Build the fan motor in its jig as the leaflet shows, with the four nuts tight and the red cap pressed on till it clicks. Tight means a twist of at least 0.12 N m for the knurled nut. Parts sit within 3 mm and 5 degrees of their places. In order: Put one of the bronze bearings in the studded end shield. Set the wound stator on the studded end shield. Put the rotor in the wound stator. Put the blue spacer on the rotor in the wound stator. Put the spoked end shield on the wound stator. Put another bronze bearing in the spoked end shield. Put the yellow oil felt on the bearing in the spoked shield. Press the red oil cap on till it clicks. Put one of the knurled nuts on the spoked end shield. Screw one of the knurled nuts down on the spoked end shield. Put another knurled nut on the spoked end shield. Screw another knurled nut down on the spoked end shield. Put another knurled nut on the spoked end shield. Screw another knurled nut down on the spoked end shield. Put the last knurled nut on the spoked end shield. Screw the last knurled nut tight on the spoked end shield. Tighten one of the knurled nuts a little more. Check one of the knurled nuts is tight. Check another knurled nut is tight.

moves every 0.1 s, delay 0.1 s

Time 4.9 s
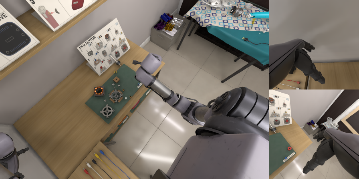C569 R525667353500600500533500595096t515488623i526605624m505606625r484606622l460602603e572649277 L352685219494600503522498598096t515512623i526395624m505394625r484394622l460398603e427620195 E449569

hold
B500498500
B500493500
B501485500
B502478499
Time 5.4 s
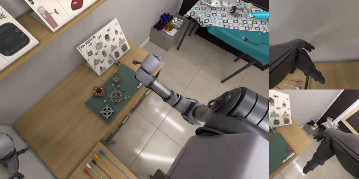C569 R524667352500600500533500595096t515488623i526605624m505606625r484606622l460602603e572649277 L352685219494600503522498598096t515512623i526395624m505394625r484394622l460398603e427620196 E449569

B502471499
B502464500
B503457500
B503452499
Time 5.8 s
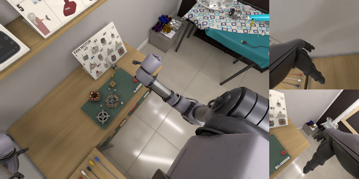C569 R525667352500600500533500595096t515488623i526605624m505606625r484606622l460602603e572649277 L352685219494600503522498598096t515512623i526395624m505394625r484394622l460398603e427620195 E449569

B503447499
B504442499
B504438499
B504435499
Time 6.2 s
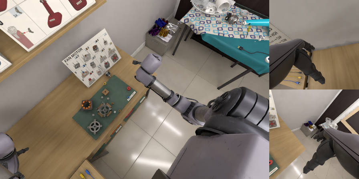C569 R524667352500600500533500595096t515488623i526605624m505606625r484606622l460602603e572649277 L352685219494600503522498598096t515512623i526395624m505394625r484394622l460398603e427620195 E449569

B504433499
B505432499
B505430498
B505428498
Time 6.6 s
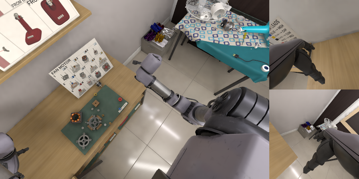C569 R525667352500600500533500595096t515488623i526605624m505606625r484606622l460602603e570649274 L352685219494600503522498598096t515512623i526395624m505394625r484394622l460398603e425620192 E449569

B504428499
B504430499
B505433499
B505436499
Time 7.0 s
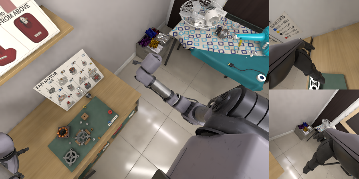C569 R525667353500600500533500595096t515488623i526605624m505606625r484606622l460602603e572649277 L353685219494600503522498598096t515512623i526395624m505394625r484394622l460398603e427620195 E449569

B504437499
B503442499
B503447499
B503451499
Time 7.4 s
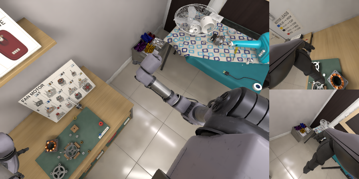C569 R525667352500600500533500595096t515488623i526605624m505606625r484606622l460602603e572649277 L352685219494600503522498598096t515512623i526395624m505394625r484394622l460398603e427620195 E449569

B503457499
B503464499
B502471500
B501477500
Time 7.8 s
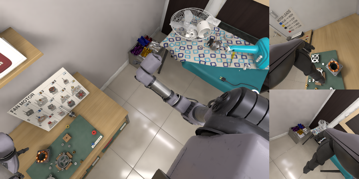C569 R525667353500600500533500595096t515488623i526605624m505606625r484606622l460602603e572649277 L352685219494600503522498598096t515512623i526395624m505394625r484394622l460398603e427620195 E449569

B501484500
B501491500
hold
hold
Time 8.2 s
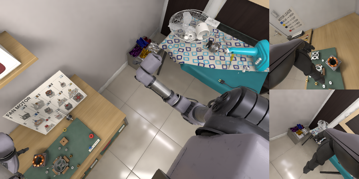C569 R525667353500600500533500595096t515488623i526605624m505606625r484606622l460602603e572649277 L352685219494600503522498598096t515512623i526395624m505394625r484394622l460398603e427620195 E449569

hold
hold
hold
hold
Lm500512501r501507501l500501500
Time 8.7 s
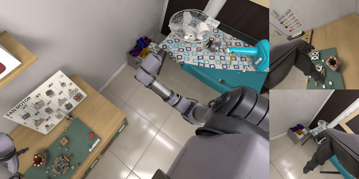C569 R525667352500600500533500595096t515488623i526605624m505606625r484606622l460602603e572649277 L352685219494600503522498598096t515512623i526395624m505394625r484394622l460398603e427620195 E449569

Lm500543488r503533498l504518506
Lm500558464r505561474l510548499
Li500501500m500543455r504554453l512561473
Lm500519466r502529451l508542454
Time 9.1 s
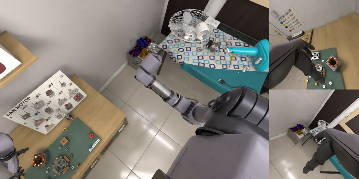C569 R525667352500600500533500595096t515488623i526605624m505606625r484606622l460602603e572649277 L352685219494600503522498598076t515512623i526395624m505447602r488445608l468434607e427620195 E449569

Lr500507473l502515460
Li500499500m500502493
Lm500501495r500500495l500500494
R495494497501500503500 Lt500497501i499508501
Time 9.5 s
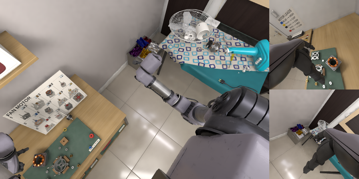C569 R525667352500600500533500595096t515488623i526605624m505606625r484606622l460602603e572649277 L352685219494600503522498598072t515512623i526395624m505456578r489461570l473462562e427620195 E449569

R486481492502499508500 Lt500494501i499512501
R480471488504498513500 Lt500491501i499511500
R480468487504497514500 Lt500490501i499509500
R482467485504497514500 Lt500490500i499509500
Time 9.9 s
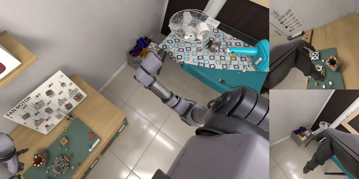C569 R518658349486599504531500595096t515488623i526605624m505606625r484606622l460602603e568650273 L352685219494600503522498598057t515504624i525408625m505457574r489460566l473463560e427620195 E449569

R484466485504498515500 Lt500489500i499510500
R488472488503499513500 Lt500489500i499510500
R495486494 Lt500489500i499511500
Lt500489500i499511500
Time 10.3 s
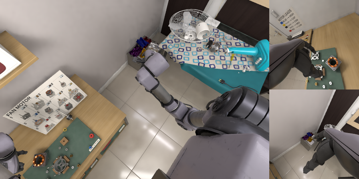C569 R511645344468594509528501596096t515488623i526605624m505606625r484606622l460602603e564651270 L352685219494600503522498598040t515493625i524418626m505457574r489460566l473463560e427620195 E449569

Lt500491500i500505500
Lt500492500i500504500
Lt500500499i500505499
Lt501486497i499519495m500500498r500500498l500500498
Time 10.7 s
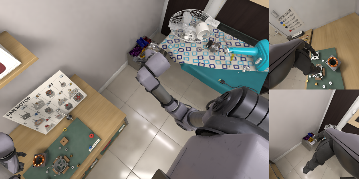C569 R511645343467594509528501596096t515488623i526605624m505606625r484606622l460602603e564651270 L352685219494600503522498598023t515480625i523428626m505457574r489460566l473463560e427620195 E449569

Lt500499500i500500501m500499500r500499500l500499500
L499500499500500501500t500495500i500501500r500499500l500499500
L496501497501501503500t499504501i501490502m500500501r500500501l500500501
L493502495501502505500
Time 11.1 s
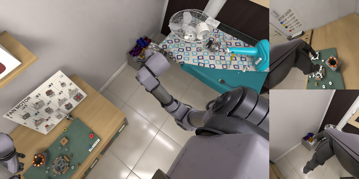C569 R511645343467594509528501596096t515488623i526605624m505606625r484606622l460602603e564651270 L352685219493600503522498598015t515476624i522434625m505456574r489459566l473462560e427621195 E449569

L491502493501503507500
L489500493502504509500
L487500491502505511500
L486498490503506513500
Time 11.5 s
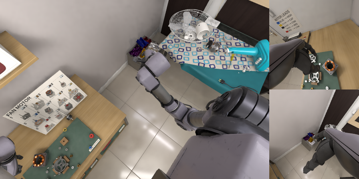C569 R511645343467594508528501596096t515488623i526605624m505606625r484606622l460602603e564651270 L347685216482598506527499596020t515478624i523429625m505457574r489460566l473463560e430626189 E449569

R500500500501500500500 L487496490503508515500
L488492490503509517500
L489488493503510518500
L490481498505512522500
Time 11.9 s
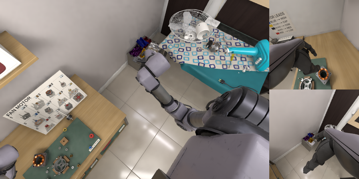C569 R511645343467594509528500596096t515488623i526605624m505606625r484606622l460602603e564651270 L341683213464593512537502593020t515478624i523429625m505457574r489460566l473463560e434631181 E449569

L494473507508512528500
R500500500 L498468504508512534500
L499473484499512535500
L501484459486511531500
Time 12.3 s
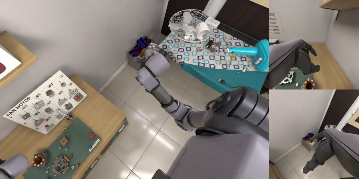C569 R511644344467594509528500596096t515488623i526605624m505606625r484606622l460602603e564651270 L337670213431565530551515585020t515478624i523429625m505457574r489460566l473463560e447641164 E449569

L502490447475511527500
L503488451470516525500
L502481468472526524500
L505480488477534518500
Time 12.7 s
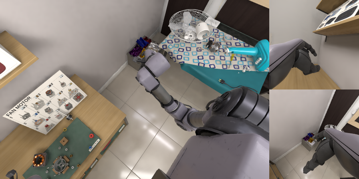C569 R511644344467594509528500596096t515488623i526605624m505606625r484606622l460602603e564651270 L338663194416545529553562557020t515478624i523429625m505457574r489460566l473463560e456639142 E449569

L513489502478538510500
L521503506477539502500
L528517502475537494500
L533527493472533488500
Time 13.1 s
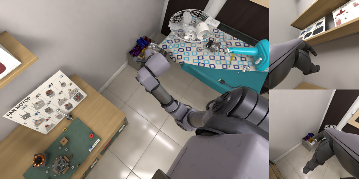C569 R511644344467594509528500596096t515488623i526605624m505606625r484606622l460602603e564651270 L346661195436552557562578498020t515478624i523429625m505457574r489460566l473463560e456628123 E449569

L535533483470528484500e495467467
L535535474468524481500
L529527470473516477500
L516509476484505473500
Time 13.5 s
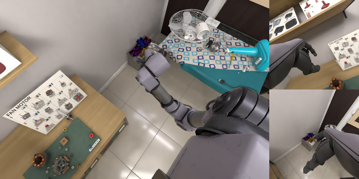C569 R511645344467594509528500596096t515488623i526605624m505606625r484606622l460602603e564651270 L362677187476587543567547443020t515478624i523429625m505457574r489460566l473463560e453614111 E449569

L502489490498495472500
L496478501506489473500
L494475505508488475500
L495477506507488478500
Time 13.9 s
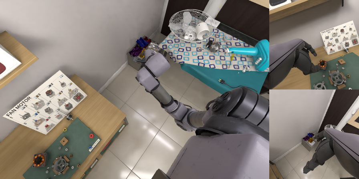C569 R511645344467594509528500596096t515488623i526605624m505606625r484606622l460602603e564651270 L365673183507591540582518446020t515478624i523429625m505457574r489460566l473463560e447605109 E449569

L496479505506489482500
L497481504505491484500
L498484503504493487500
L499487503503494489500
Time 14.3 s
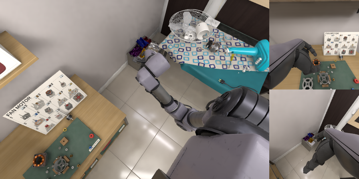C569 R511645343467594509528500596096t515488623i526605624m505606625r484606622l460602603e564651270 L364663186526581552592495462020t515478624i523429625m505457574r489460566l473463560e440597109 E449569

L499490502502496492500
L499494501501498496500
L500498501501499498500
hold
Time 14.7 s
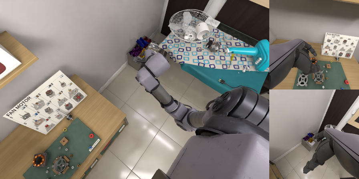C569 R511645343467594509528500596096t515488623i526605624m505606625r484606622l460602603e564651270 L364659187531577556593486467020t515478624i523429625m505457574r489460566l473463560e439595109 E449569

hold
hold
R500502500 L500502499
R500506500e500506501 L500506500e500505500
R500512500e499513501 L500512500e499511499
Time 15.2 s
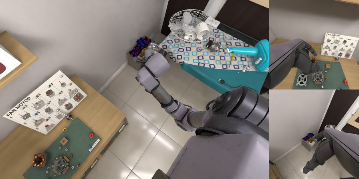C569 R511645344467594509528500596096t515488623i526605624m505606625r484606622l460602603e564652269 L364659187531576556593486467020t515478624i523429625m505457574r489460566l473463560e439596109 E449569

R500517500e499519501 L500517500e499516499
R500521500e501520500 L500521500e501522500
R500526500e503521497 L500526500e503529502
R500525500e503520498 L500525500e502528502
